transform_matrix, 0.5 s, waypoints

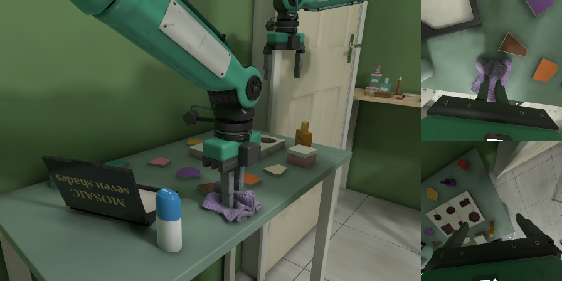R 587 -59 204, 0 0 -100, 0 -100 0, 110. L 305 321 23, -1 -1 -100, 28 -96 0, 14. Camera -117 626 304, 81 -50 -31, -52 -85 1
right matrix: 1.000 0.000 -0.002 0.587 0.000 -1.000 -0.002 -0.059 -0.002 0.002 -1.000 0.204; gripper: 0.110
left matrix: 0.960 0.279 -0.011 0.305 0.279 -0.960 -0.007 0.321 -0.012 0.004 -1.000 0.023; gripper: 0.014

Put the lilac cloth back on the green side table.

left matrix: 0.960 0.280 -0.002 0.305 0.280 -0.960 0.003 0.321 -0.001 -0.003 -1.000 0.018; gripper: 0.054
